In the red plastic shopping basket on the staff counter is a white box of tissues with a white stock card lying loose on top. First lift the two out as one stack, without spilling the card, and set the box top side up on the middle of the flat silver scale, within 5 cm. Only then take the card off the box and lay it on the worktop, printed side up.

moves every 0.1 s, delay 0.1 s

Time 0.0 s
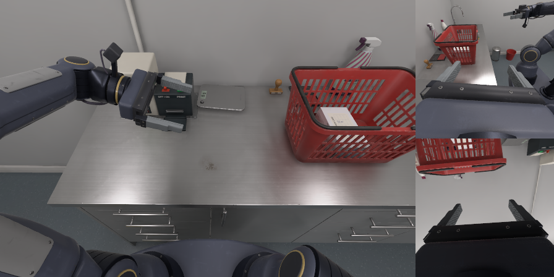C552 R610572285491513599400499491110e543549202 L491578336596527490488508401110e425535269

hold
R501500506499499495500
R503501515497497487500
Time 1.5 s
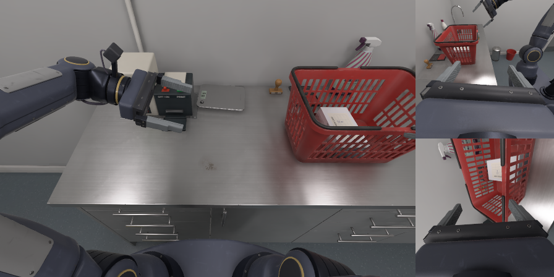C552 R622580340494564576506577436110e576536236 L491578336596527490488508401110e425535269

R509510543490474473500
R510511544490474473500
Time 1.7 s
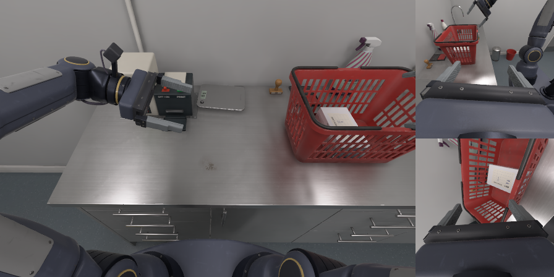C552 R624582350493572570534567434110e580535248 L491578336596527490488508401110e425535269

R510510543490473473500
R509510543490472474500
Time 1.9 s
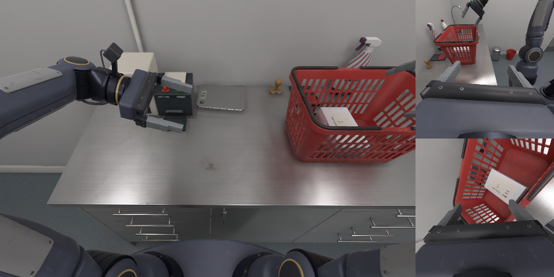C552 R627584359494578562559553439110e582535261 L491578336596527490488508401110e425535269

R509511543489470476500
R509512542489469479500
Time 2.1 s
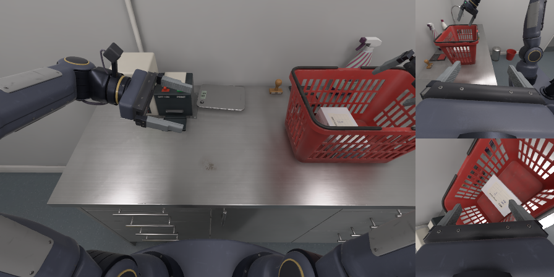C552 R629587369496584554580535451110e584539275 L491578336596527490488508401110e425535269

R510514540489468481500
R509516539488468481500
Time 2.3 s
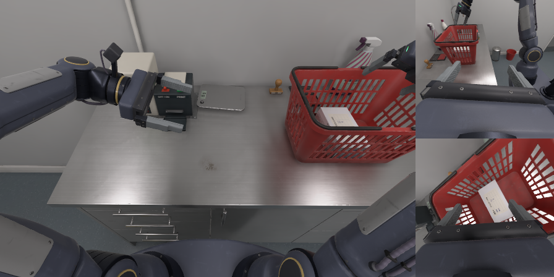C552 R631590378496589545593520469110e587545288 L491578336596527490488508401110e425535269

R507525533490473484500
R503538525494481489500
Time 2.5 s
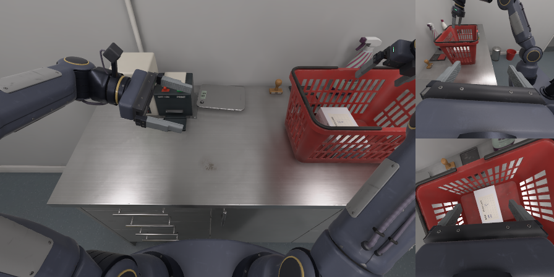C552 R632596385498593537599506489110e589554300 L491578336596527490488508401110e425535268

R500549514497489493500
R496557505
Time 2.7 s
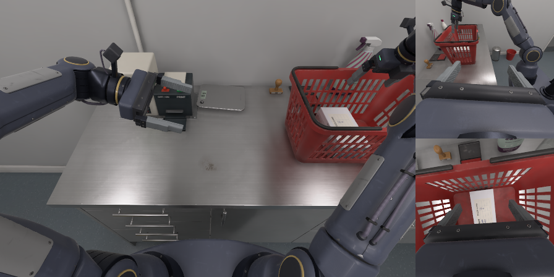C552 R633606389500594534600501499110e589557304 L491578336596527490488508401110e425535268

R494554499
R495546497
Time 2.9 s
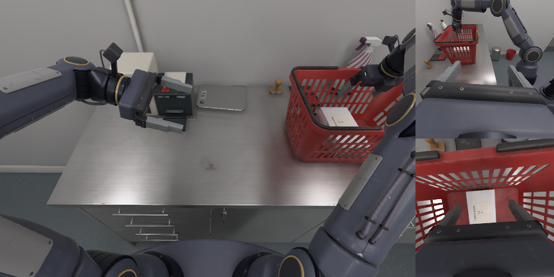C552 R632619389500594534600500499110e589557304 L491578336596527490488508401110e425535268

R496535497
R497524498
